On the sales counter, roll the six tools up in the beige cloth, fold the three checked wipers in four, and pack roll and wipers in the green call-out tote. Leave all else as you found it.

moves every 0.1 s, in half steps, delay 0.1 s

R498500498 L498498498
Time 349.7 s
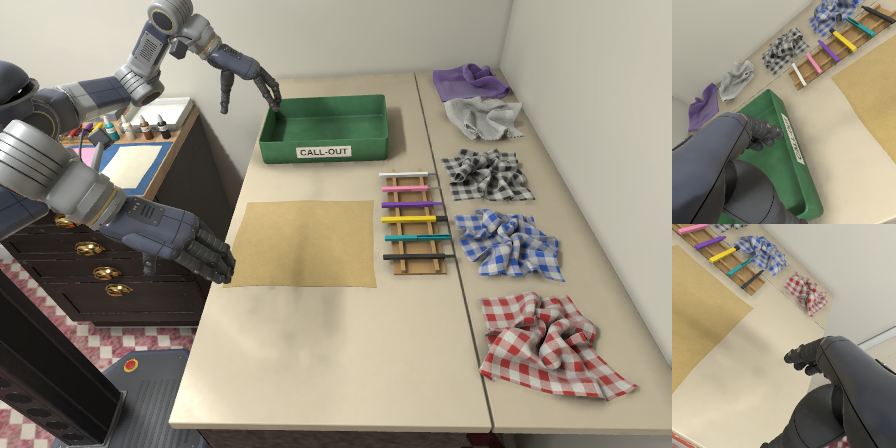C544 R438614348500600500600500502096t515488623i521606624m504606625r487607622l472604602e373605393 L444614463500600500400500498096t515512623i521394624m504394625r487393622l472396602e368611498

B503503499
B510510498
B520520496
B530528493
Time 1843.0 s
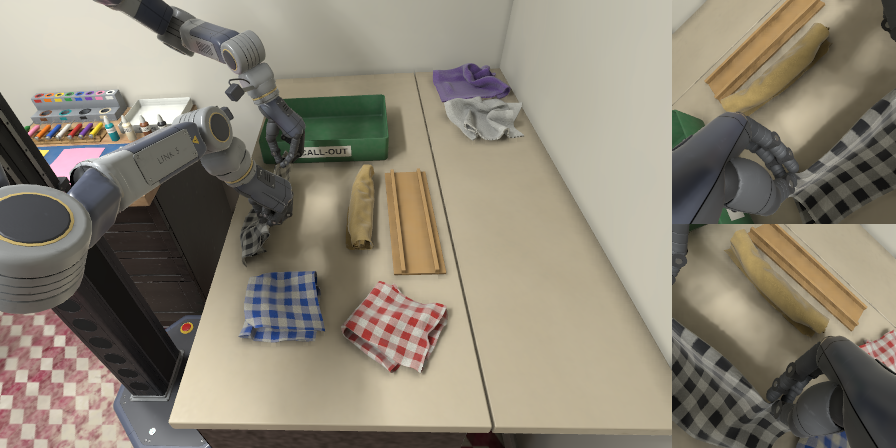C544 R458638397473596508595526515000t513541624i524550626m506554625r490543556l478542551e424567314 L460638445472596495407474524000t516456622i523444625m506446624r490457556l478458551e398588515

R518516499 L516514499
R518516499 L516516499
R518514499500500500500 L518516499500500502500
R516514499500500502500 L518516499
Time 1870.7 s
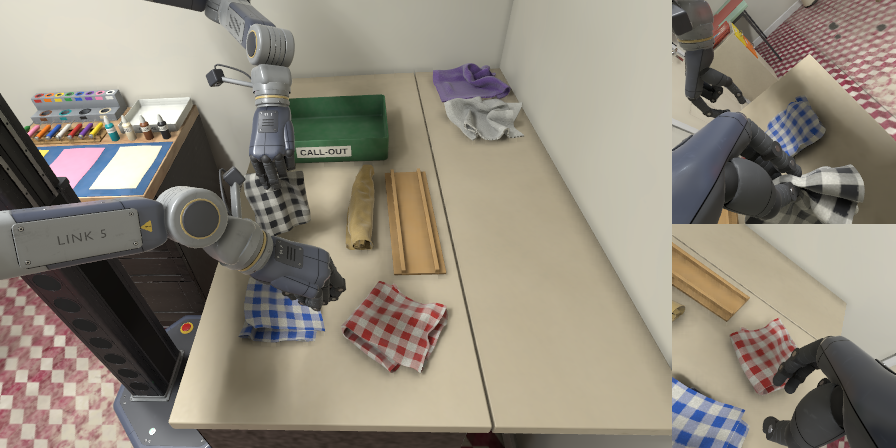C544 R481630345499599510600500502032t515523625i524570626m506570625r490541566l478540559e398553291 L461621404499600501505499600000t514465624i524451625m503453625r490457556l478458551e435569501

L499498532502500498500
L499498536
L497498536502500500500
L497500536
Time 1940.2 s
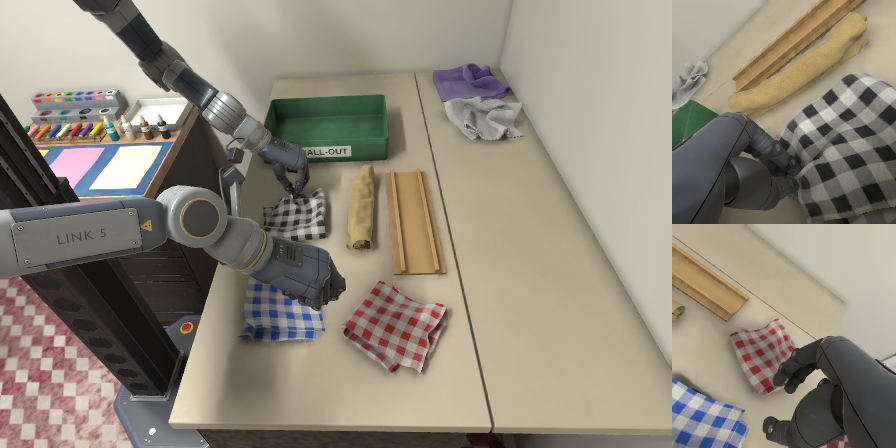C544 R481630345499599510600500502032t515523625i524570626m506570625r490541566l478540559e398553291 L466655438502600501400502498000t516459625i525451625m507454625r490457556l478458551e388602499

L496492500500498500500
L494492498
L492492496500498500500
L490494496500496500500
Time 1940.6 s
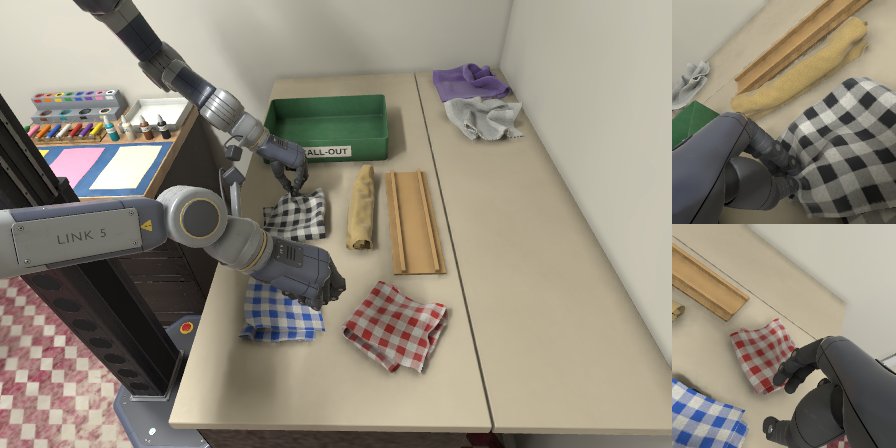C544 R481630345499599510600500502032t515523625i524570626m506570625r490541566l478540559e398553291 L465653437502600501400502497000t516459625i525451625m507454625r490457556l478458551e388602498

L490496496500496500500
L490496498500496500500
L488494496500494500500
L488494496
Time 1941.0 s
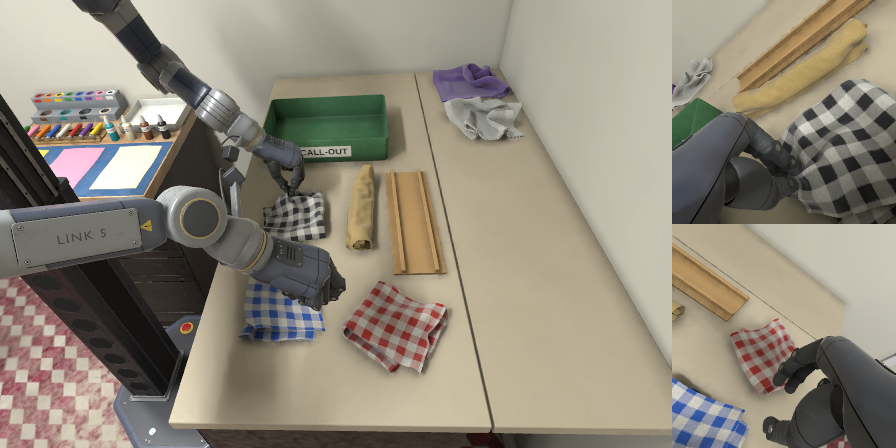C544 R481630345499599510600500502032t515523625i524570626m506570625r490541566l478540559e398553291 L463652436502600501400502493000t516459625i525451625m507454625r490457556l478458551e387603497

L490496496500496500500
L494498498
L494498500
hold
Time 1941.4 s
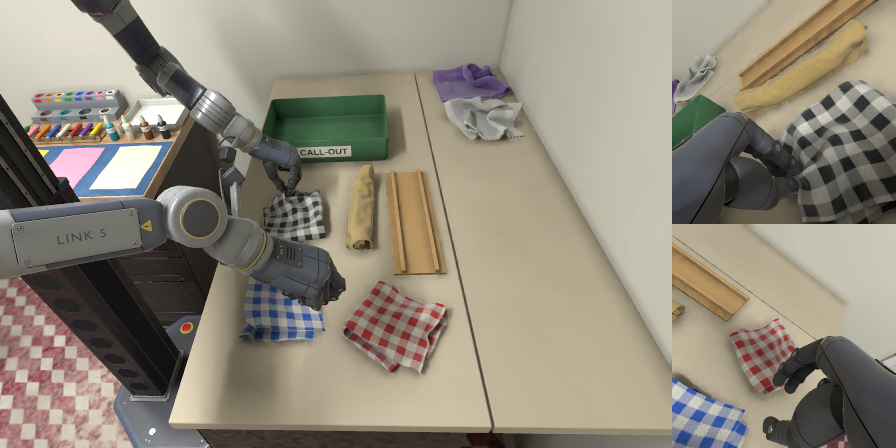C544 R481630345499599510600500502032t515523625i524570626m506570625r490541566l478540559e398553291 L462651435502600501400502491000t516459625i525451625m507454625r490457556l478458551e386604496

hold
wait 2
L500498502
L502496504500502500500
L506496506498506502500
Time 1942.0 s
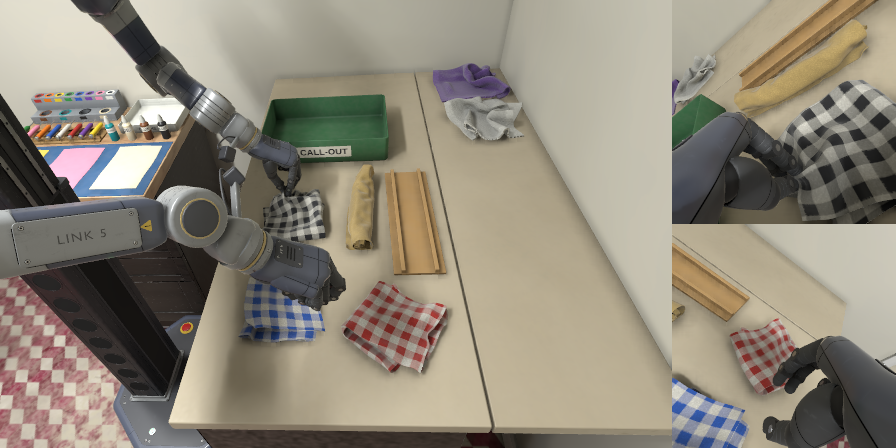C544 R481630345499599510600500502032t515523625i524570626m506570625r490541566l478540559e398553291 L462651435502600501400502491000t516459625i525451625m507454625r490457556l478458551e386603496

L510494506498510502500
L512494508500512500500
L512494510500510500500
L512494510500510502500
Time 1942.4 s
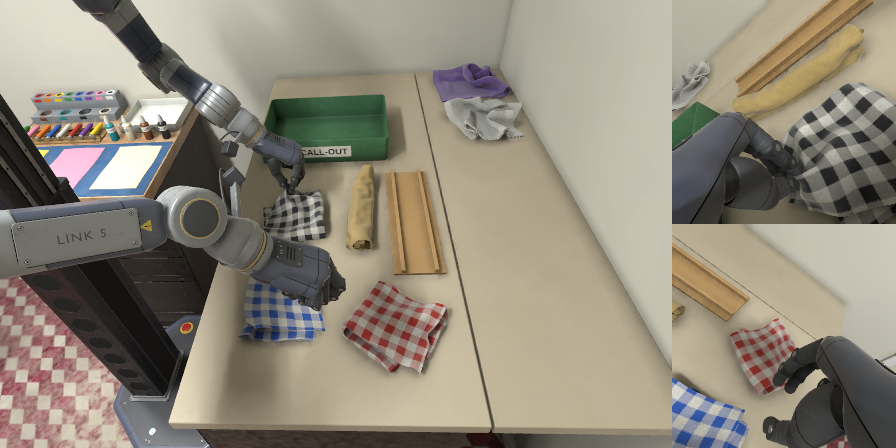C544 R481630345499599510600500502032t515523625i524570626m506570625r490541566l478540559e398553291 L464650436501600500400501498000t516459625i525451625m507454625r490457556l478458551e388602498

L512494508500512502500
L512496506500512500500
L514500505498512500500
L512502504498512502500
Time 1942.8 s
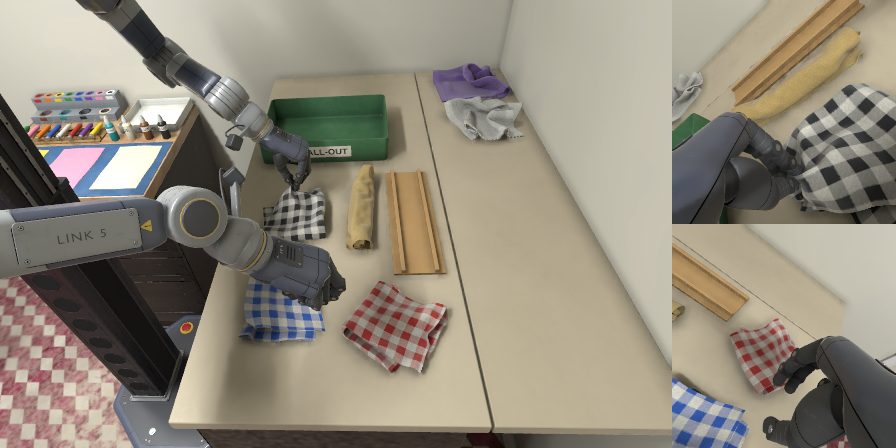C544 R481630345499599510600500502032t515523625i524570626m506570625r490541566l478540559e398553291 L467649438500600500400500506000t516459625i525451625m507454625r490457556l478458551e390600501

L512502504500510502500
L512502502500510502500
L514502503500512502500
L512502504500512502500
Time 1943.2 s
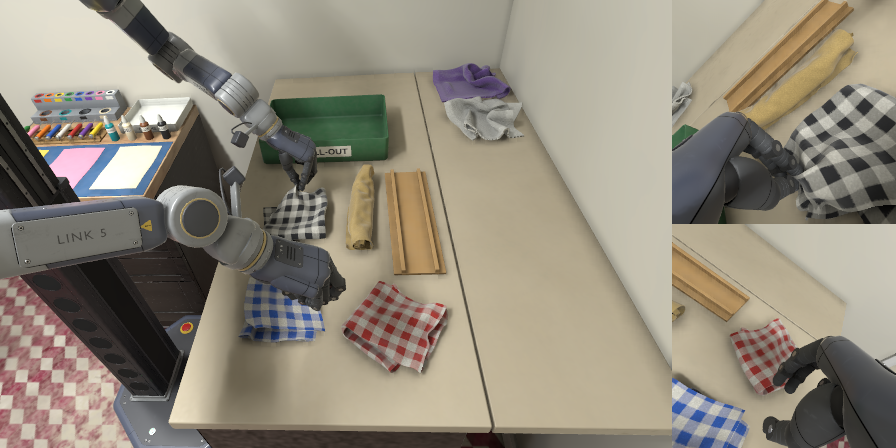C544 R481630345499599510600500502032t515523625i524570626m506570625r490541566l478540559e398553291 L470650439498600500401498515000t516459625i525451625m507454625r490457556l478458551e394598503

L510500504500510500500
L506500502500508500500
L504500502
L502500502500502500500
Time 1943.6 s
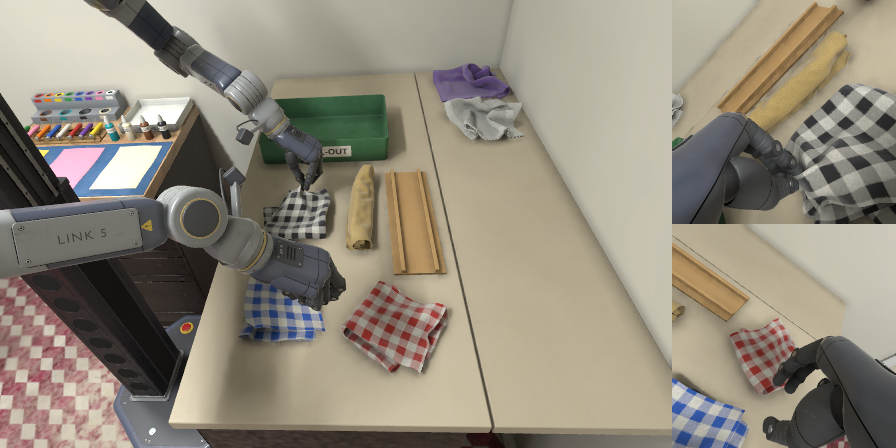C544 R481630345499599510600500502032t515523625i524570626m506570625r490541566l478540559e398553291 L473650439497600500403497523000t516459625i525451625m507454625r490457556l478458551e397596505

hold
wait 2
L496500502
L496504502
L496506504500498500500
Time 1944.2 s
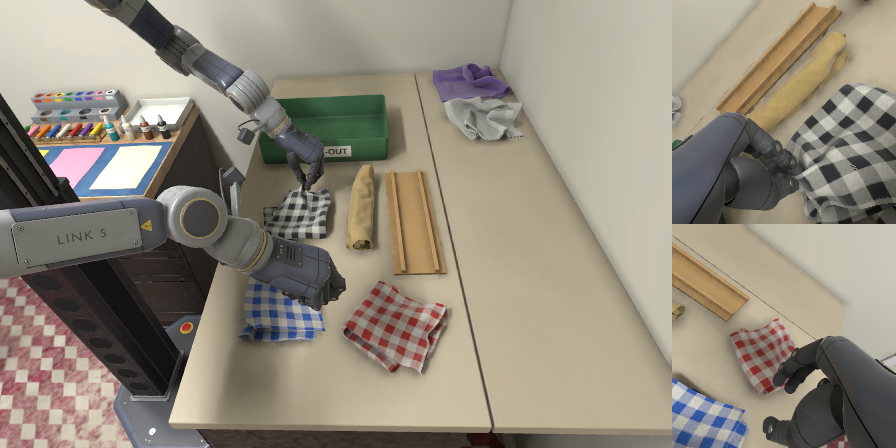C544 R481630345499599510600500502032t515523625i524570626m506570625r490541566l478540559e398553291 L473651439497600501403497524000t516459625i525451625m507454625r490457556l478458551e398596506

L496508504
L494510504
L494510506
L496508506
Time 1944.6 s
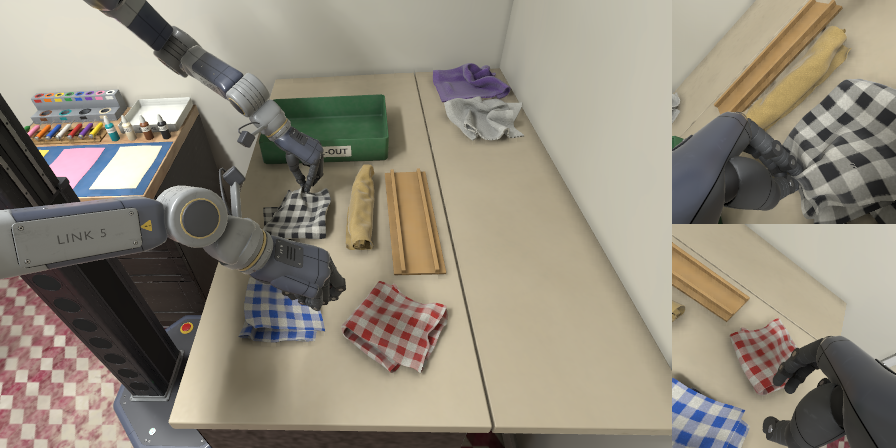C544 R481630345499599510600500502032t515523625i524570626m506570625r490541566l478540559e398553291 L473653440496600501403496523000t516459625i525451625m507454625r490457556l478458551e397596505

L496508506500498500500
L496506504
L496504502
hold
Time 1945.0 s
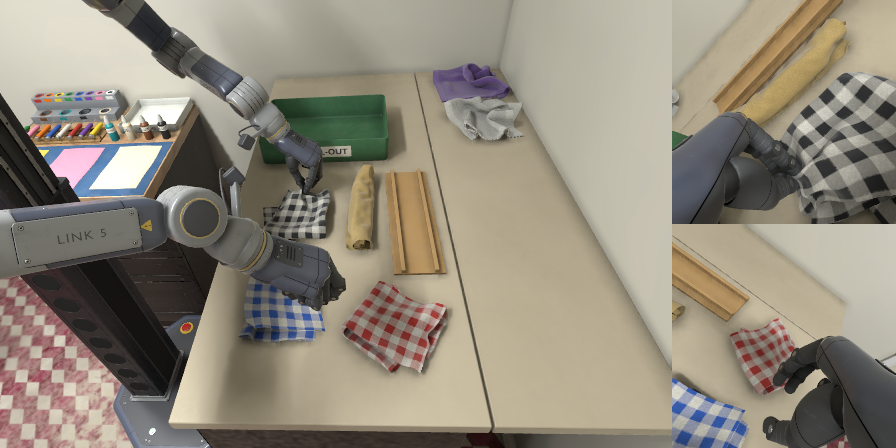C544 R481630345499599510600500502032t515523625i524570626m506570625r490541566l478540559e398553291 L472655441496600501402496522000t516459625i525451625m507454625r490457556l478458551e395597505

L498500502
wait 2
Lt501484494i496507498m498504497r500500501
Lt500499498i499494501m500493500r500502503l500500502
L496498500500498498500t500516500i501482501m500478501r501503505l501503505
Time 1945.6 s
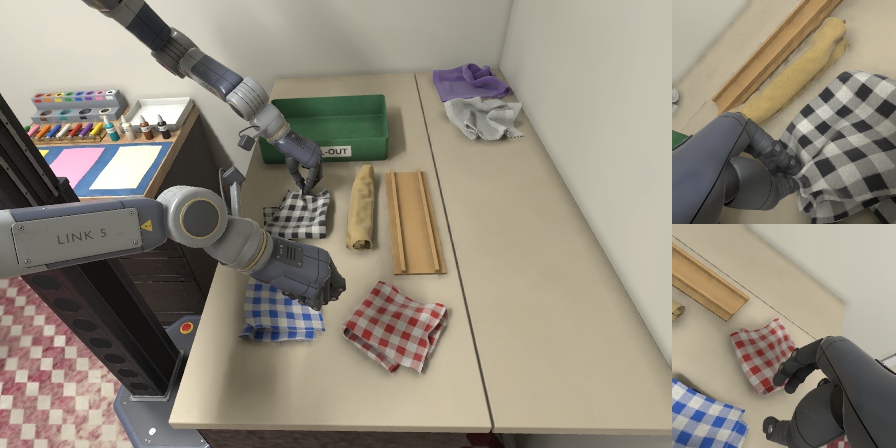C544 R481630345499599510600500502032t515523625i524570626m506570625r490541566l478540559e398553291 L472655441496600501402496522000t515459625i525450626m506454625r490457556l478458551e395597505

Lt500522500i501478501m501471503r500502509l501504506
L496496500t499522500i500479498m499478500r500501507l501502506
Lt499511499i498488498m499490499
L498498502500498500500t500504500r500500502l500499502
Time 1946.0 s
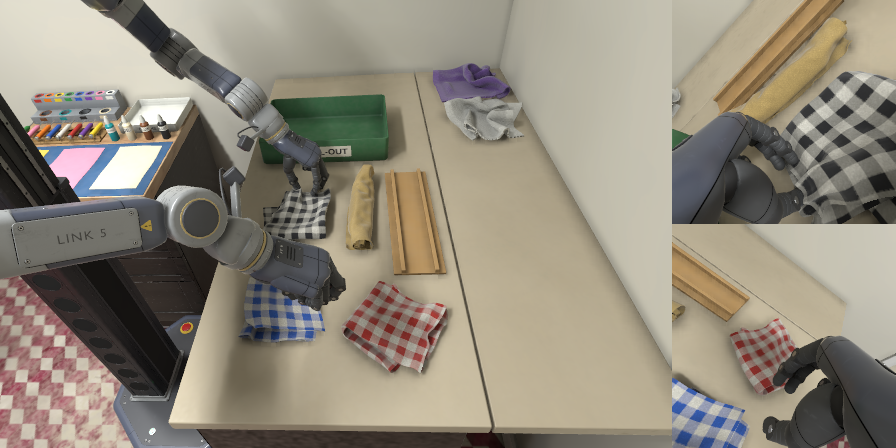C544 R481630345499599510600500502032t515523625i524570626m506570625r490541566l478540559e398553291 L472654440497600501402497521037t515479624i525428626m507427626r490460565l479461558e395597505

L498498502l500500501
L496498500500498498500
L496498500
L496498500
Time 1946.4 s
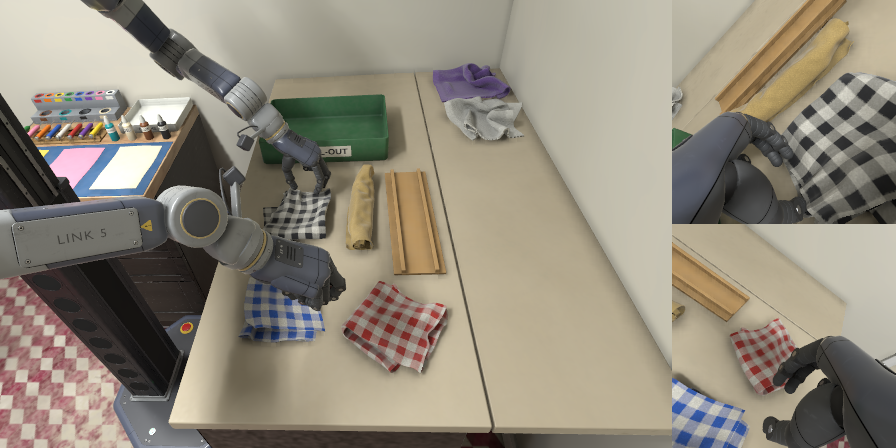C544 R481630345499599510600500502032t515523625i524570626m506570625r490541566l478540559e398553291 L472654440498600500402498520041t515481625i523426625m506426625r490460566l478461559e394598504

L496496502500498500500
L496496500
L496494498500498498500
L494490498
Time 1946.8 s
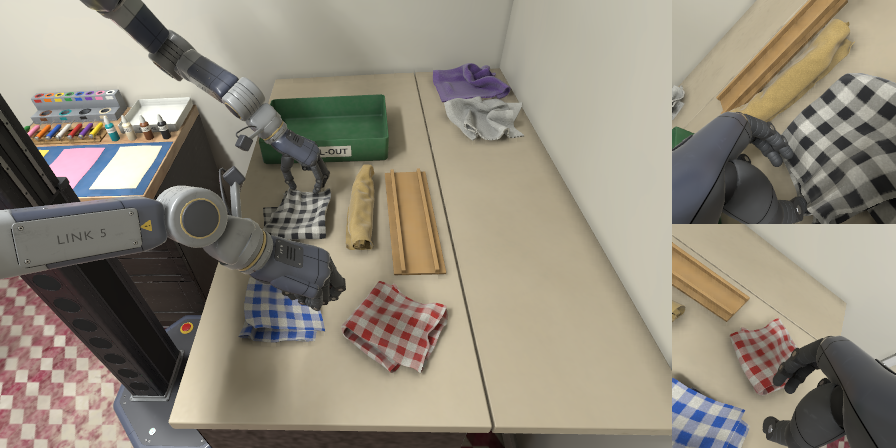C544 R481630345499599510600500502032t515523625i524570626m506570625r490541566l478540559e398553291 L471654440498600501402498519041t515481625i523426625m506426625r490460566l478461559e394598504

L492488498498496498500
L494490496
L492490496500496500500
L492488496500496498500
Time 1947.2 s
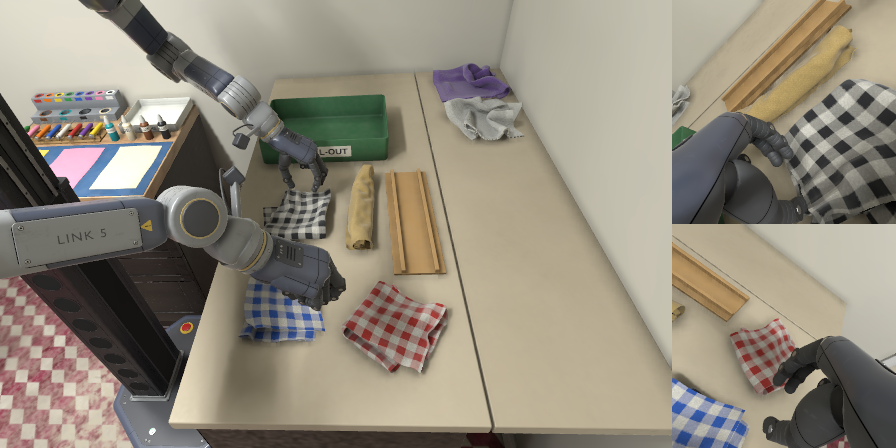C544 R481630345499599510600500502032t515523625i524570626m506570625r490541566l478540559e398553291 L470652439499600500401499516041t515481625i523426625m506426625r490460566l478461559e392599503

L494488496500496498500
L494490498
L494492498
hold
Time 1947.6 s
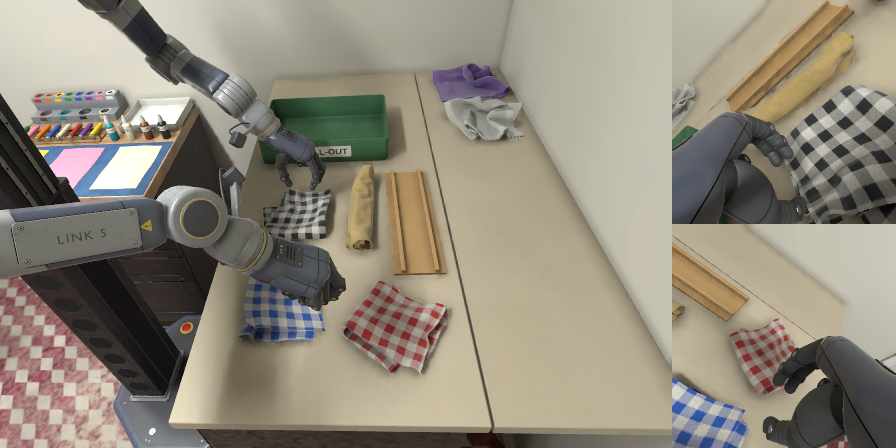C544 R481630345499599510600500502032t515523625i524570626m506570625r490541566l478540559e398553291 L470649438500600500401500514041t515481625i523426625m506426625r490460566l478461559e392599502

hold
hold
L496502500500498500500t500502500i500498500m500497500
L496506500500496498500
L494508498500496498500
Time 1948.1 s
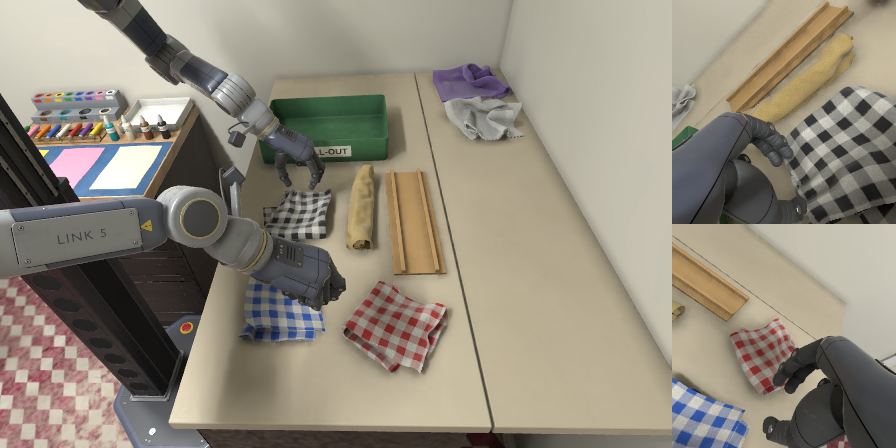C544 R481630345499599510600500502032t515523625i524570626m506570625r490541566l478540559e398553291 L469649438500600500401500513041t515481625i523425625m506425625r490460566l478461559e391600502

L492508498500496498500
L494510498500496498500
L494510498498496498500
L494510498500496498500
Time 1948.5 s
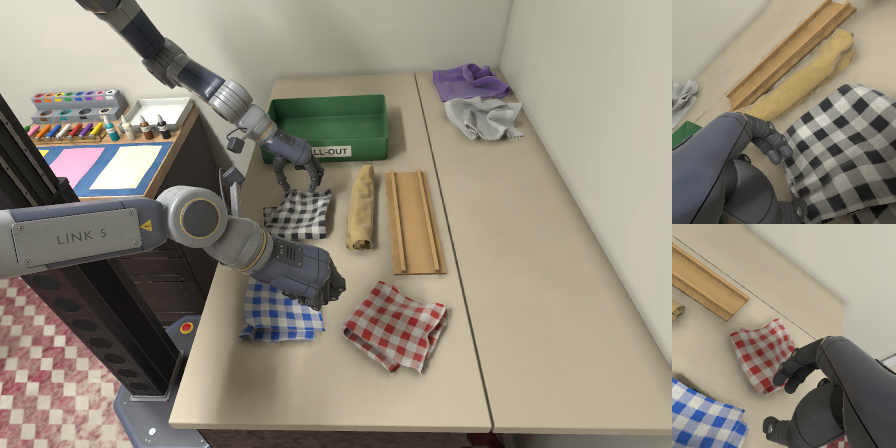C544 R481630345499599510600500502032t515523625i524570626m506570625r490541566l478540559e398553291 L468652437501600500400501510045t515483625i523424625m506423625r490460566l478461559e389601500

L494510500
L496510500
L498508500
L498506500
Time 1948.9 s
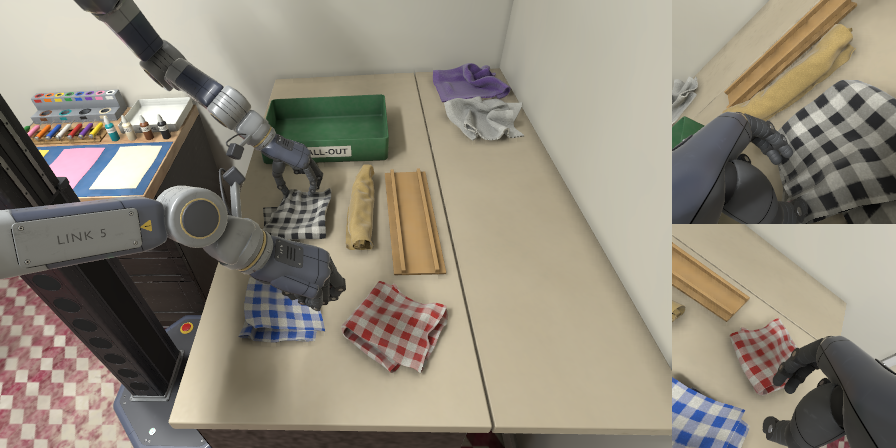C544 R481630345499599510600500502032t515523625i524570626m506570625r490541566l478540559e398553291 L468654437502600500400502508045t515483625i523424625m506423625r490460566l478461559e388602499

L498508502
L498508502
L498508502
L498506502
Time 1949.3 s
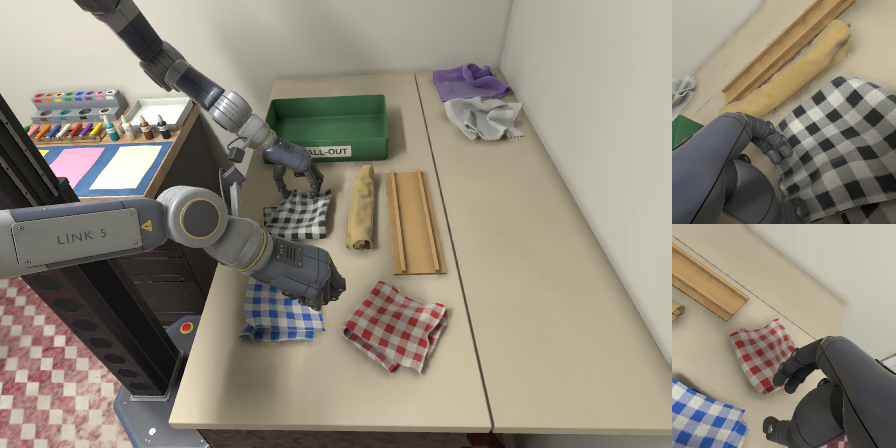C544 R481630345499599510600500502032t515523625i524570626m506570625r490541566l478540559e398553291 L468656437502600500400502508045t515483625i523424625m506423625r490460566l478461559e388602499

L498504502
hold
hold
hold
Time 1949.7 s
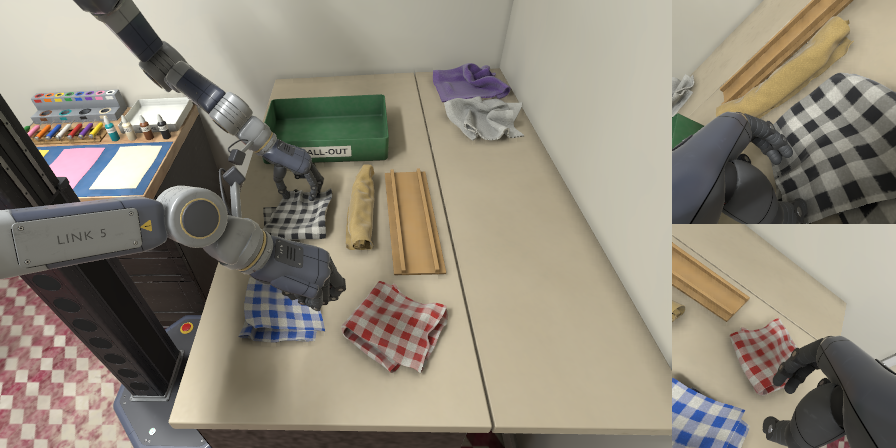C544 R481630345499599510600500502032t515523625i524570626m506570625r490541566l478540559e398553291 L468657437502600500400502508045t515483625i523424625m506423625r490460566l478461559e388602499

hold
L498502502
hold
L498502502
L498504502
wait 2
L498504502
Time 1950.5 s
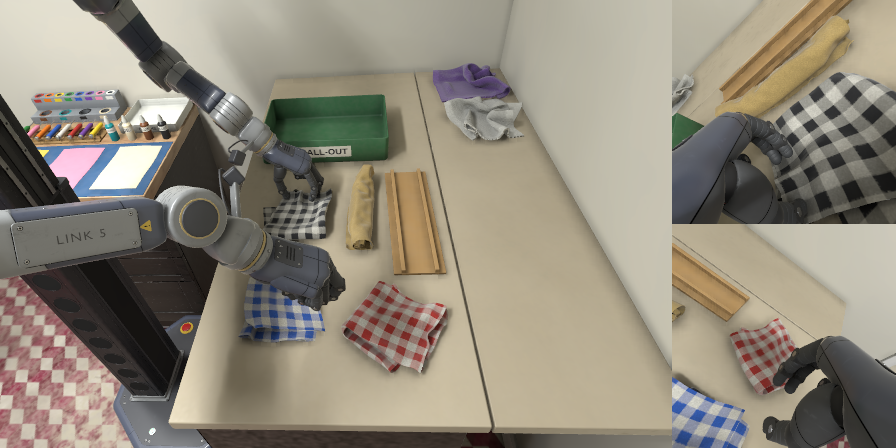C544 R481630345499599510600500502032t515523625i524570626m506570625r490541566l478540559e398553291 L468657437502600500400502508045t515483625i523424625m506423625r490460566l478461559e388602499

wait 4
L498506502
hold
L498504502
hold
hold
hold
L498504502500498500500
hold
L498504502500500500500
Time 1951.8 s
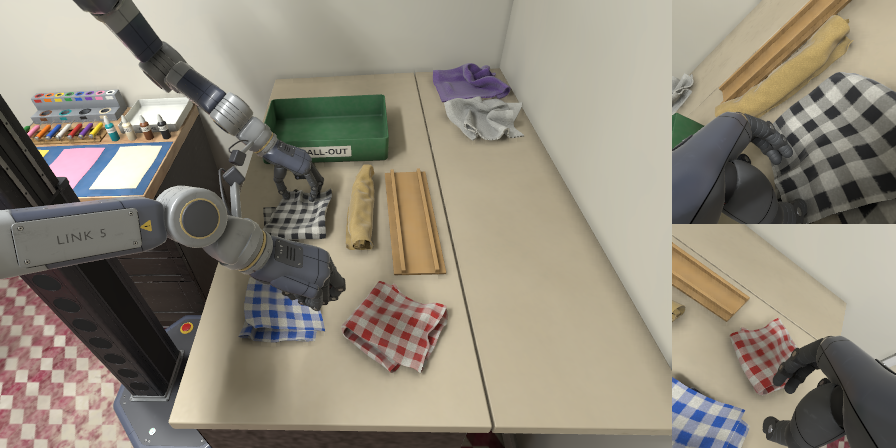C544 R481630345499599510600500502032t515523625i524570626m506570625r490541566l478540559e398553291 L468657437501600500400501508045t515483624i523424625m506423625r490460566l478461559e388602498

Lt501501499
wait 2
Lt501500500
Lt501496501i500504500m500504500
L498504502t500496501
Li500504500m500504500
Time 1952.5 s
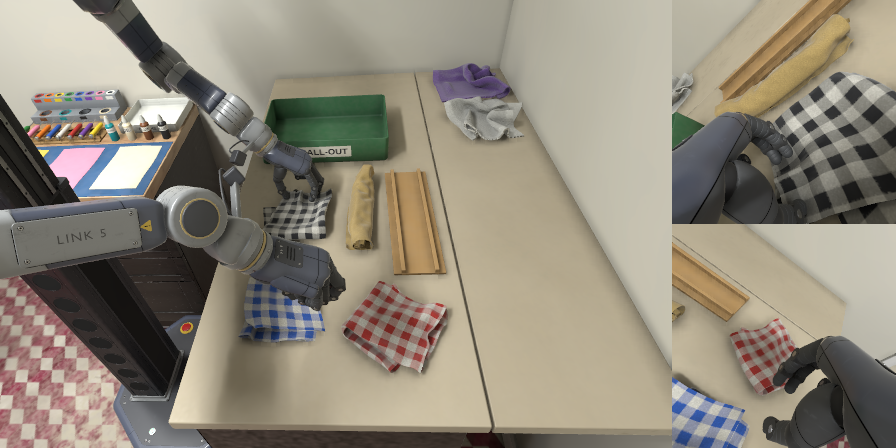C544 R481630345499599510600500502032t515523625i524570626m506570625r490541566l478540559e398553291 L468658437501600500400501508045t515483624i523424625m506424625r490460566l478461559e388602498

L498506502t500495500i500504500m500504500
L498506502i500504500m500504500
Lt501495500i500504500m500504500
Lt501495500i500504500m500504500
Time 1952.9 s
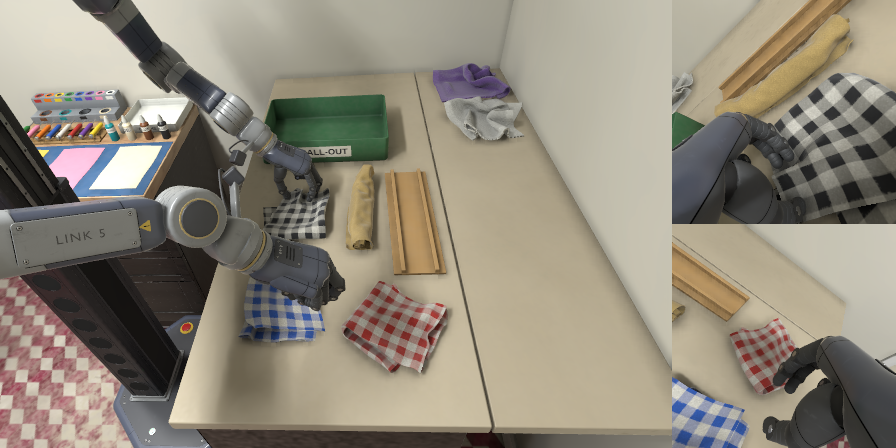C544 R481630345499599510600500502032t515523625i524570626m506570625r490541566l478540559e398553291 L468657437501600500400501508036t514481624i523430625m506429625r490460566l478461559e388602498

Li500504500m500504500
L498504502t501495500i500504500m500504500
Lt501495500i500504500m500504500
Lt501495500i500504500m500504500
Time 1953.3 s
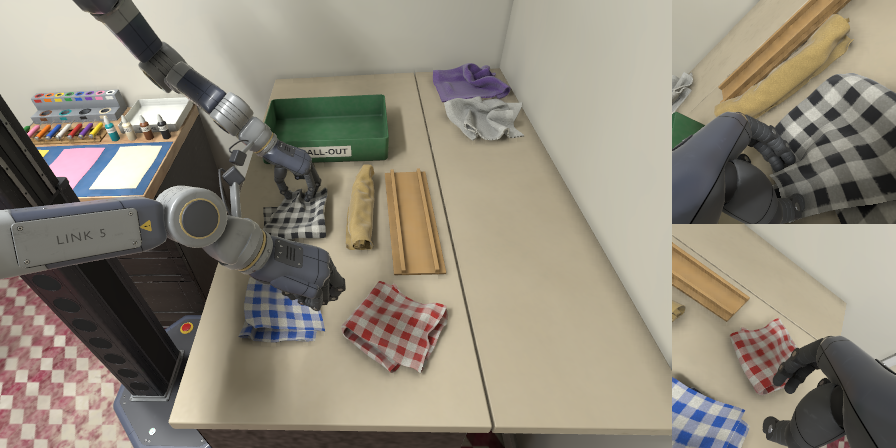C544 R481630345499599510600500502032t515523625i524570626m506570625r490541566l478540559e398553291 L468657437501600500400501508029t514478624i523434625m506434625r490460566l478461559e388602498

Lt500495500i500504500m500504500
Lt500495500i500504500m500504500
L498506502t500495500i500505500m500504500
Lt501495500i500505500m500504500
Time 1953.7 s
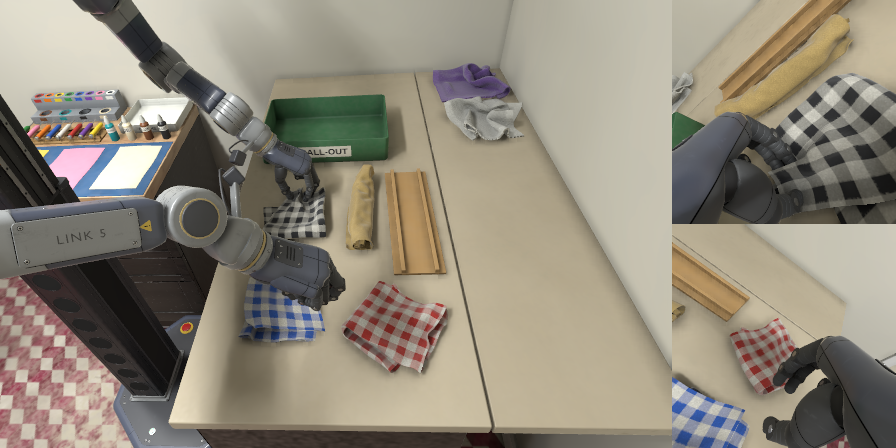C544 R481630345499599510600500502032t515523625i524570626m506570625r490541566l478540559e398553291 L468657437501600500400501508020t514473624i523439625m506439625r490460566l478461559e388602498

Lt501494500i500505500m500504500
Lt501494500i500505500m500504500
Lt501494500i500505500m500504501
L500504502t501494500i500506500m500504501
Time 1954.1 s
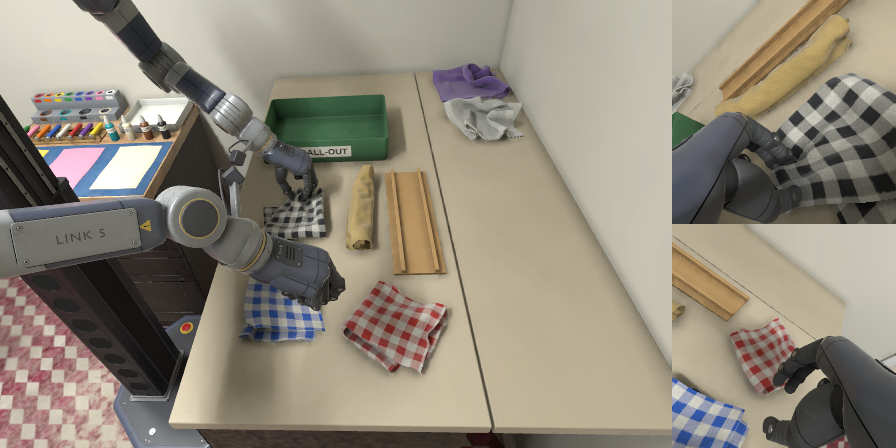C544 R481630345499599510600500502032t515523625i524570626m506570625r490541566l478540559e398553291 L468657437501600500400501508009t514468625i524444626m506444625r490460566l478461559e388602498

Lt501498499i500507499m500505500
L498506502i500507498m500506499
Li500506498m500506499
Lm500505500
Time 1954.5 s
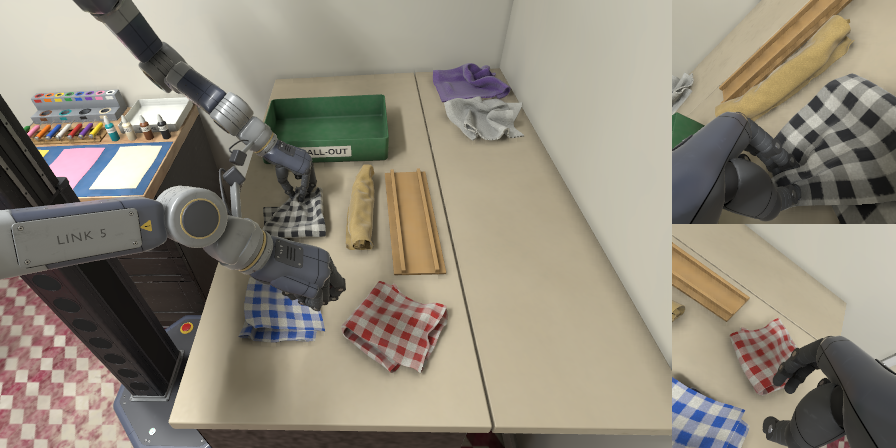C544 R481630345499599510600500502032t515523625i524570626m506570625r490541566l478540559e398553291 L468657437501600500400501508004t514468625i524450626m506448626r490460566l478461559e388602498

Lt501491498i498503499m500502498r500500499
L496506502t502484496i497505498m499504497r500500497l501499498
Lt502479493i497508497m499506495
Lr500500497l501499497
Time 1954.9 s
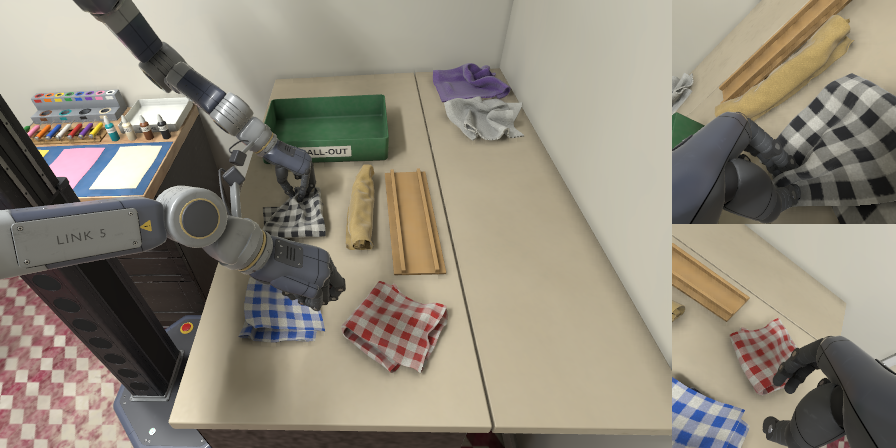C544 R481630345499599510600500502032t515523625i524570626m506570625r490541566l478540559e398553291 L468657437502600500400501508002t514467624i523451625m506449625r490460564l479461558e388602498

Lr500500497
Lt502481494m499508496l500500498
Li497507497r500500497l500500498
Lt503480494l500500498
Lm499509496r500499497l500499498
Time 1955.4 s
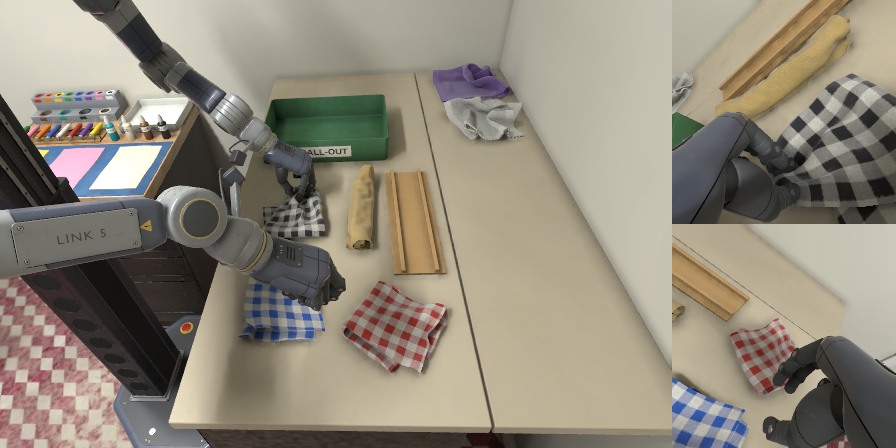C544 R481630345499599510600500502032t515523625i524570626m506570625r490541566l478540559e398553291 L468657437501600500400501508001t514467624i524452625m506449625r490460560l479460555e388602498

Li497508497r500499497l500499498
Ll500499498
Lr500499498l500499498
hold
Lr500499499
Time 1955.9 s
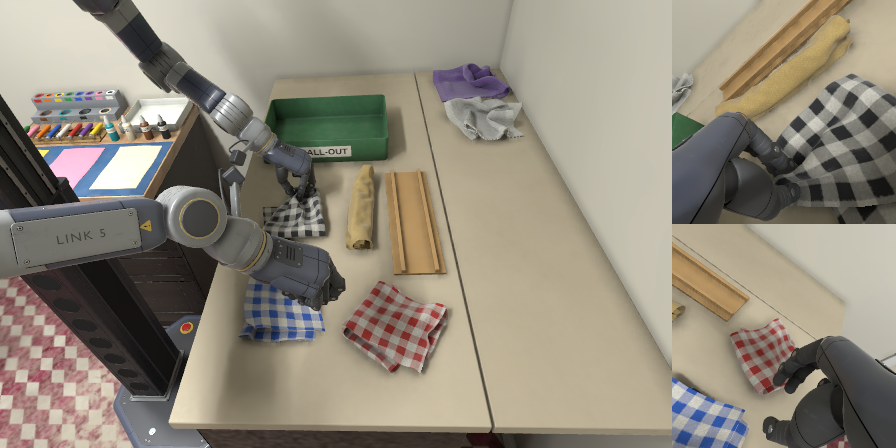C544 R481630345499599510600500502032t515523625i524570626m506570625r490541566l478540559e398553291 L468657437501600500400501508001t514466625i523452625m506450625r490458556l478458551e388602498

Lt503480493r499499499l500500499
hold
hold
Lr500499500
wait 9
L498500502
L498502502
L498500502
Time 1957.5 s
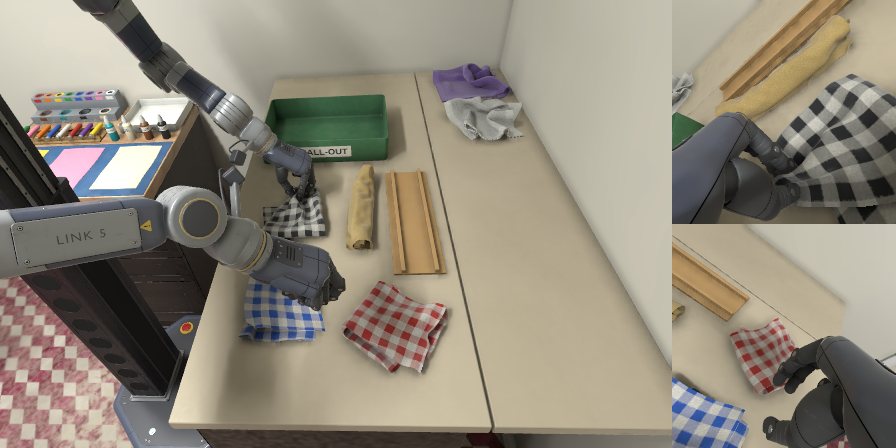C544 R481630345499599510600500502032t515523625i524570626m506570625r490541566l478540559e398553291 L468657437501600500400501508000t514466625i523452625m506450625r490457556l478458551e388602498

L496496502
L496494502
L496492500
L496492500
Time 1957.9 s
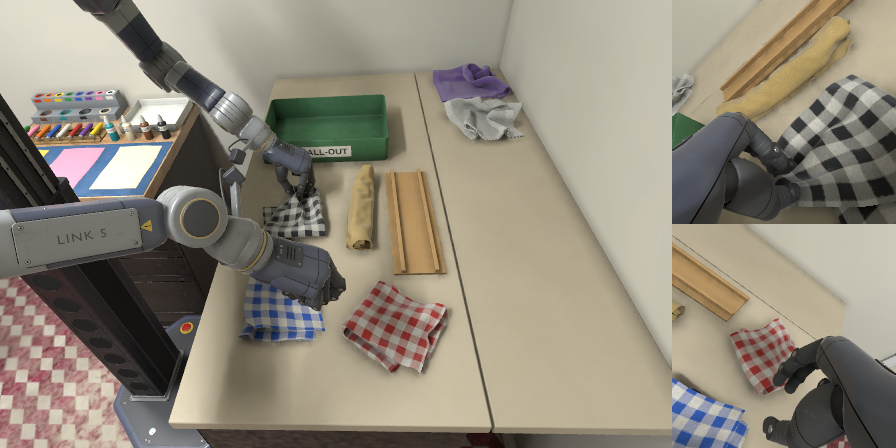C544 R481630345499599510600500502032t515523625i524570626m506570625r490541566l478540559e398553291 L468656437501600500400501508000t514466625i523452625m506450625r490457556l478458551e388602499

L498492500
L498490502500502500500
L496490500
L496490500
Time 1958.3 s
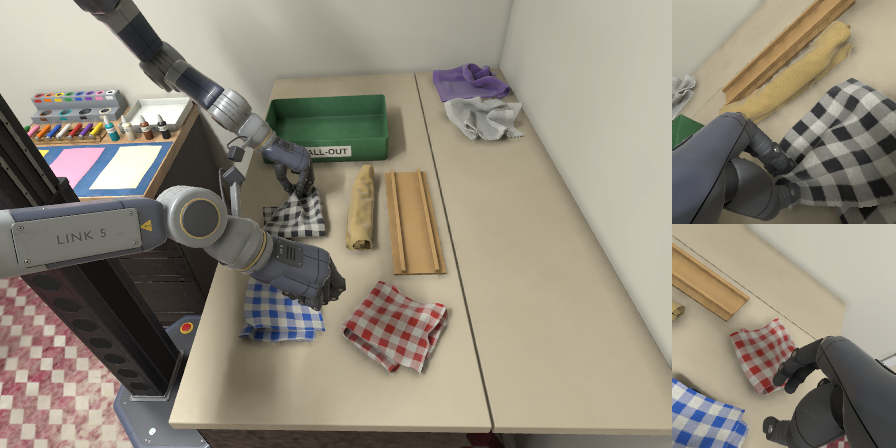C544 R481630345499599510600500502032t515523625i524570626m506570625r490541566l478540559e398553291 L468654437501600500400501508000t514466625i523452625m506450625r490457556l478458551e388602499

L496490500
L496490500
L494492498498498500500
L494490494498496500500
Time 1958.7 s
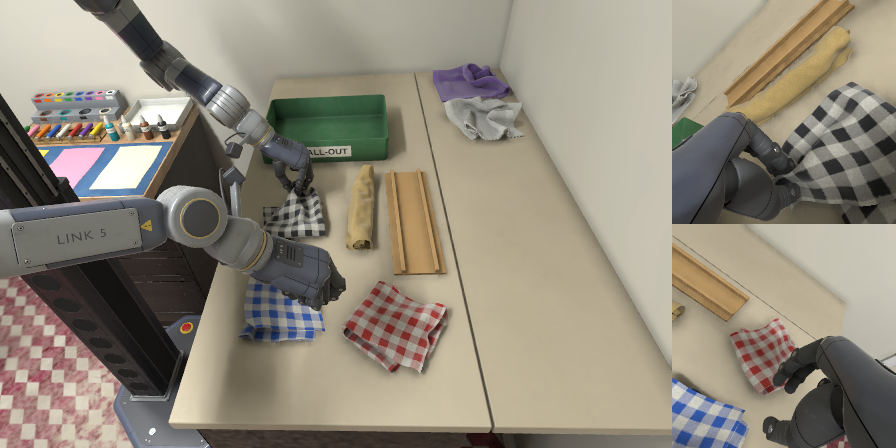C544 R481630345499599510600500502032t515523625i524570626m506570625r490541566l478540559e398553291 L467652436501600500400501508000t514466625i523452625m506450625r490457556l478458551e388602499

L492490494500496500500
L492490494
L492490496500496500500
L494490496
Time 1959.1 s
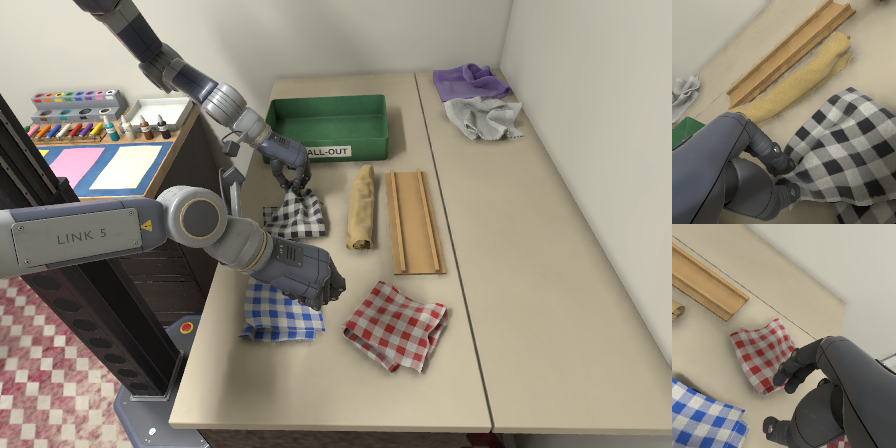C544 R481630345499599510600500502032t515523625i524570626m506570625r490541566l478540559e398553291 L466651435501600500400501506000t514466625i523452625m506450625r490457556l478458551e388603498

L494490494500496500500
L492490494500496498500
L492490496500496498500
L494494498
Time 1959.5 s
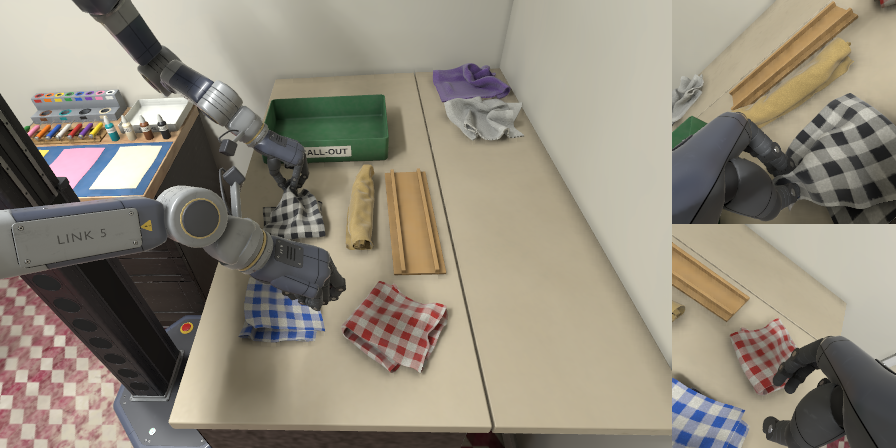C544 R481630345499599510600500502032t515523625i524570626m506570625r490541566l478540559e398553291 L465648433502600500400502503000t514466625i523452625m506450625r490457556l478458551e388604496

L496496498
hold
L498498502
hold
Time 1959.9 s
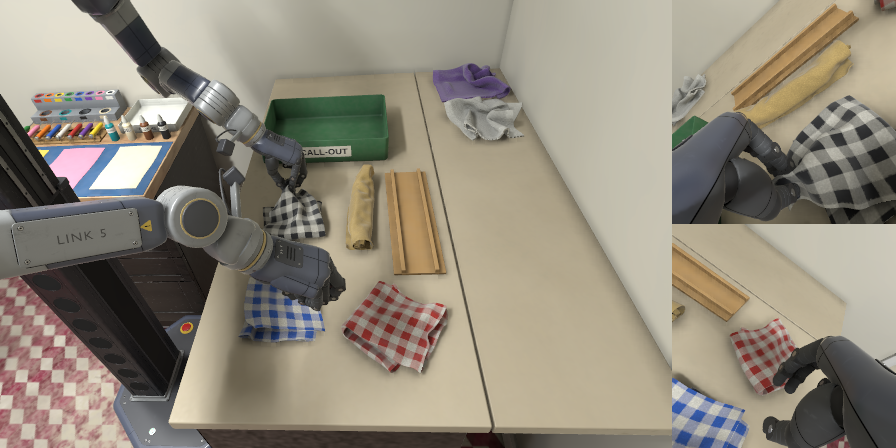C544 R481630345499599510600500502032t515523625i524570626m506570625r490541566l478540559e398553291 L465648432502600500400502502000t514466625i523452625m506450625r490457556l478458551e387604495

hold
L498498500500498500500
L496496496
L494492490498498502500
L495490486
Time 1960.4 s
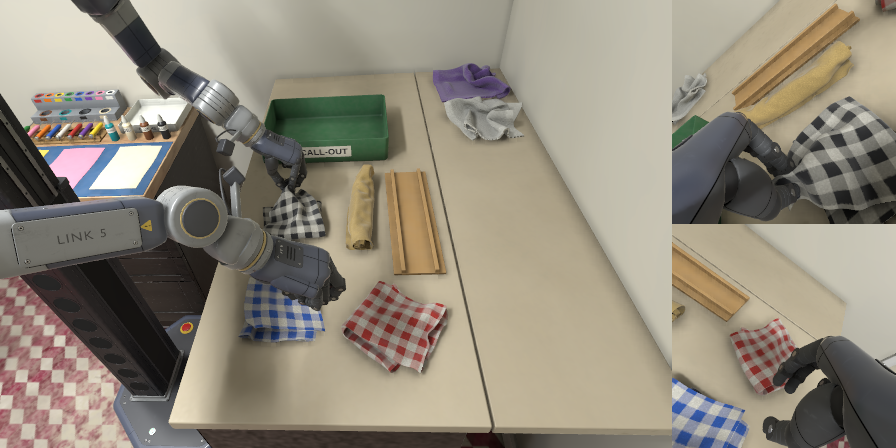C544 R481630345499599510600500502032t515523625i524570626m506570625r490541566l478540559e398553291 L464647431501600499400501501000t514466625i523452625m506450625r490457556l478458551e387605493

L495488484498498500500
L495488484498496500500
L495488484496496500500
L495488484i498508497
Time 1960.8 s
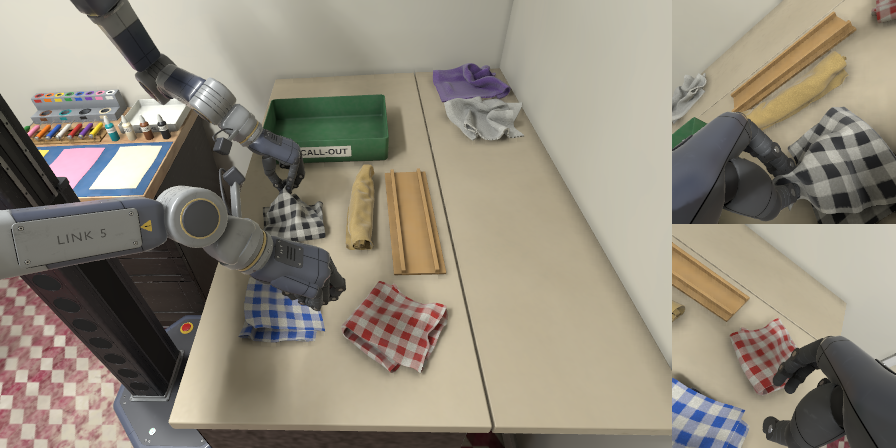C544 R481630345499599510600500502032t515523625i524570626m506570625r490541566l478540559e398553291 L464644427501600497400501498000t514466625i523452625m506450625r490457556l478458551e387606489

L495488484498498500500
L495488482498498502500
L495490484498496502500
L495490484496496500500
